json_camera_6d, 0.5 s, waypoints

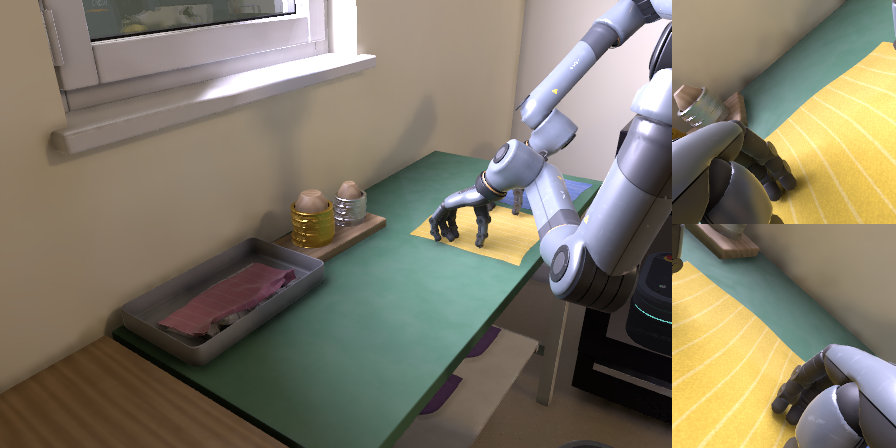R 392 -44 1337, 4 90 43, -82 -21 52, 43, tips 17 7 124, 25 66 125, 6 66 124, -16 87 121. L 272 25 1201, 2 90 44, 78 26 -57, 43, tips 17 -6 123, 25 -66 125, 6 -66 124, -16 -87 121. Base. Camera 1344, -3 -90 -43
{"right": {"position": [0.392, -0.044, 1.337], "rotation": [-0.565, 0.377, -0.734, -0.824, -0.214, 0.524], "gripper": 0.043, "thumb": [0.017, 0.007, 0.124], "index": [0.025, 0.066, 0.125], "middle": [0.006, 0.066, 0.124], "ring": [-0.016, 0.087, 0.121]}, "left": {"position": [0.272, 0.025, 1.201], "rotation": [0.628, -0.356, 0.691, 0.777, 0.261, -0.572], "gripper": 0.043, "thumb": [0.017, -0.006, 0.123], "index": [0.025, -0.066, 0.125], "middle": [0.006, -0.066, 0.124], "ring": [-0.016, -0.087, 0.121]}, "base": [0.000, 0.000, 0.000]}

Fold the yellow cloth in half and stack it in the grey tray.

{"right": {"position": [0.393, -0.040, 1.338], "rotation": [-0.565, 0.369, -0.738, -0.824, -0.205, 0.528], "gripper": 0.044, "thumb": [0.017, 0.007, 0.124], "index": [0.025, 0.068, 0.125], "middle": [0.006, 0.067, 0.125], "ring": [-0.016, 0.087, 0.121]}, "left": {"position": [0.272, 0.029, 1.203], "rotation": [0.629, -0.354, 0.692, 0.777, 0.255, -0.576], "gripper": 0.019, "thumb": [0.020, -0.032, 0.124], "index": [0.025, -0.066, 0.125], "middle": [0.006, -0.067, 0.124], "ring": [-0.016, -0.086, 0.121]}, "base": [0.000, 0.000, 0.000]}
